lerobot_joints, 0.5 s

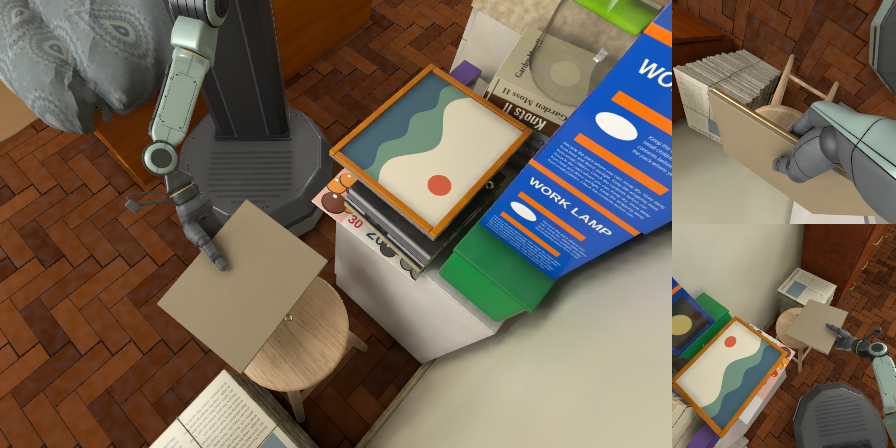R joints 18 -10 79 58 -49 93, 537 34 600, 81 59 -1, 0 -1 -100, 1, tips 20 44 149, 24 65 150, 5 64 149, -16 61 145. Torso joints 575. Camera 812 266 1423, -41 2 -91, 2 100 1
{"j1.pos": 18.0, "j2.pos": -9.6, "j3.pos": 78.6, "j4.pos": 58.3, "j5.pos": -49.0, "j6.pos": 93.2, "grip.pos": 1, "thumb_x.pos": 20.3, "thumb_y.pos": 44.0, "thumb_z.pos": 148.7, "index_x.pos": 24.4, "index_y.pos": 65.2, "index_z.pos": 150.0, "middle_x.pos": 5.1, "middle_y.pos": 63.8, "middle_z.pos": 148.7, "ring_x.pos": -15.6, "ring_y.pos": 61.3, "ring_z.pos": 145.0, "t1.pos": 574.8}

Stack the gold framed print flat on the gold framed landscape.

{"j1.pos": 18.2, "j2.pos": -9.2, "j3.pos": 77.1, "j4.pos": 59.5, "j5.pos": -48.7, "j6.pos": 91.7, "grip.pos": 0, "thumb_x.pos": 23.3, "thumb_y.pos": 80.9, "thumb_z.pos": 131.2, "index_x.pos": 26.2, "index_y.pos": 42.5, "index_z.pos": 139.8, "middle_x.pos": 6.3, "middle_y.pos": 56.0, "middle_z.pos": 145.0, "ring_x.pos": -15.3, "ring_y.pos": 57.8, "ring_z.pos": 143.3, "t1.pos": 628.7}
